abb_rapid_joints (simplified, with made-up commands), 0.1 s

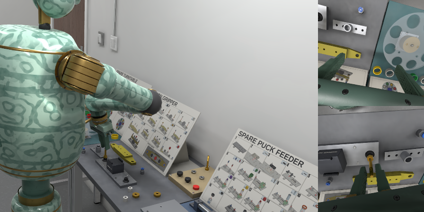R joints 70 0 -106 97 80 -99 136, 341 65 82, 25 0 -97, 0 100 0, 20. L joints 96 46 -118 105 105 -75 71, 436 242 146, 0 0 -100, 18 98 0, 110. Torso joints 407. Base. Camera -520 -1181 741, 65 70 -30, 75 -66 7
T_ROB_R: MoveAbsJ [70.2,0.1,-105.8,97.3,79.9,-98.8,136.1], v10, fine, tool0;
T_ROB_R: g_MoveTo 19.8;
T_ROB_L: MoveAbsJ [96.4,46.4,-118.1,105.2,105.3,-75.2,70.6], v10, fine, tool0;
T_ROB_L: g_MoveTo 110.0;
Set_torso [407.1];
Set_base [0.0,0.0,0.0];

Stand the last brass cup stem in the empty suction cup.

T_ROB_R: MoveAbsJ [74.2,1.2,-104.0,101.7,85.1,-102.0,138.6], v200, fine, tool0;
